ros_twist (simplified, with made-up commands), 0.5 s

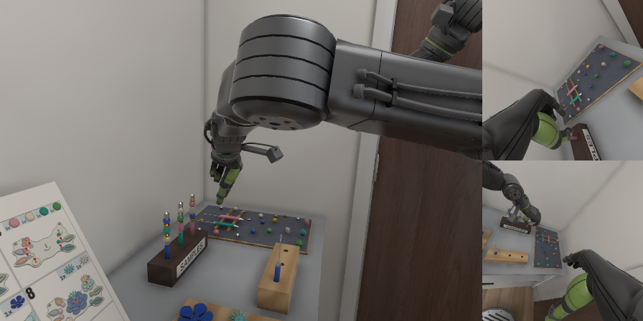R 295 42 368, 0 0 -100, 100 0 0, 96, tips 15 -12 123, 21 106 124, 4 106 125, -13 107 122, -28 104 102. L 585 253 163, 27 12 -95, -57 82 -6, 14, tips 15 -27 124, 15 -67 125, 7 -43 74, -10 -40 66, -21 -39 59. Base. Camera 49 692 404, 72 -66 -21, -67 -74 3

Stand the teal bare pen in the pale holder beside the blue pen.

right_twist: {linear: {x: -0.002, y: 0.000, z: 0.001}, angular: {x: 0.00, y: 0.00, z: 0.00}}
right_gripper: {position: 0.096}
right_thumb: {thumb_x: 0.000, thumb_y: 0.000, thumb_z: 0.000}
right_index: {index_x: 0.000, index_y: 0.000, index_z: 0.000}
right_middle: {middle_x: 0.000, middle_y: 0.000, middle_z: 0.000}
right_ring: {ring_x: 0.000, ring_y: 0.000, ring_z: 0.000}
right_little: {little_x: 0.000, little_y: 0.000, little_z: 0.000}
left_twist: {linear: {x: -0.002, y: 0.000, z: 0.001}, angular: {x: 0.00, y: 0.00, z: 0.00}}
left_gripper: {position: 0.014}
left_thumb: {thumb_x: 0.000, thumb_y: 0.000, thumb_z: 0.000}
left_index: {index_x: 0.000, index_y: 0.000, index_z: 0.000}
left_middle: {middle_x: 0.000, middle_y: 0.000, middle_z: 0.000}
left_ring: {ring_x: 0.000, ring_y: 0.000, ring_z: 0.000}
left_little: {little_x: 0.000, little_y: 0.000, little_z: 0.000}
cmd_vel: {linear: {x: 0.046, y: -0.012}, angular: {z: -0.330}}
